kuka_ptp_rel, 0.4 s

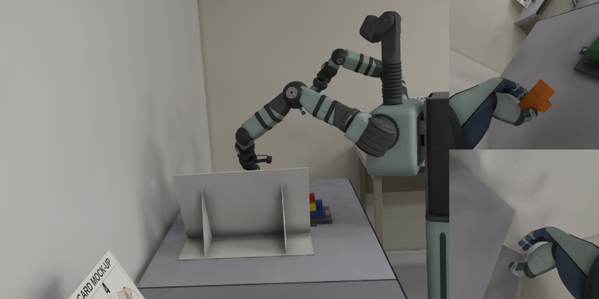R joints 165 63 43 99 76 -15 -60, 471 -396 332, -1 0 -100, 100 1 -1, 35, tips 12 15 105, 20 63 106, 5 63 105, -8 34 55. L joints 123 -10 -14 79 -57 -18 -42, 549 56 116, 0 0 -100, -24 97 0, 21, tips 13 -23 104, 20 -56 105, 5 -56 105, -8 -35 48. Torso joints 702. Base. Camera -262 1930 655, 44 -88 -19, -90 -43 -8

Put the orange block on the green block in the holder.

R: PTP_REL {A1 -0.03, A2 0.02, A3 0.01, A4 0.12, A5 -0.03, A6 0.06, A7 0.10}
L: PTP_REL {A1 1.55, A2 -0.17, A3 1.57, A4 -0.07, A5 -10.19, A6 -12.67, A7 -14.18}
L: GRIP(6.0)
